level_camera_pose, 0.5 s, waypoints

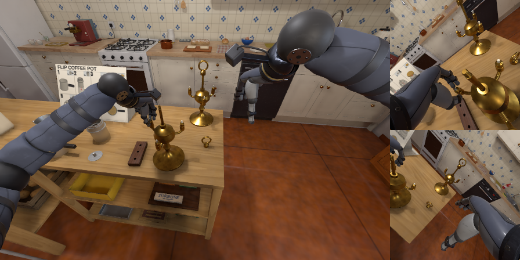R 144 248 373, 0 100 0, -10 0 99, 96, tips 15 -12 123, 21 106 124, 4 106 125, -13 107 122, -28 104 102. L -180 376 471, 2 100 1, -13 1 -99, 23, tips 15 -28 124, 24 -66 125, 7 -67 126, -10 -41 61, -22 -40 55. Base. Camera 561, 0 67 74, 100 0 0
R536562343500600500490500599096t500500500i500500500m500500500r500500500l500500500 L455594368502600501487501401023t500500500i500500500m500500500r500500500l500500500 B500500500

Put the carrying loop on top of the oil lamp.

L455592368502600501487501401024m500499500r500499504l501501505
